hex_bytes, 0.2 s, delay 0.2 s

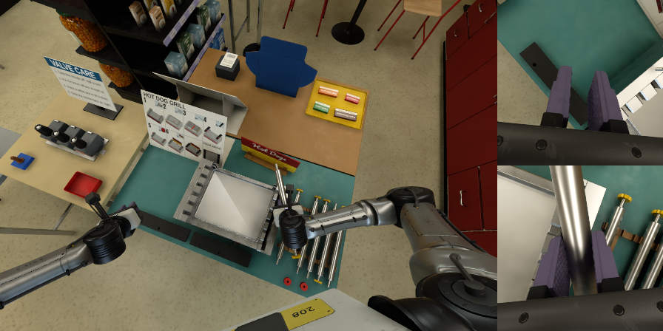R 138 729 124, 5 82 58, 97 -17 15, 25. L -391 642 93, -24 78 57, 92 0 39, 20. Base. Head -17 69. Camera 942, 0 93 36, 100 0 0

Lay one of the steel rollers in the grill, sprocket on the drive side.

90F72B87B86B85F640FFC800800800800800800CA4800800800800800
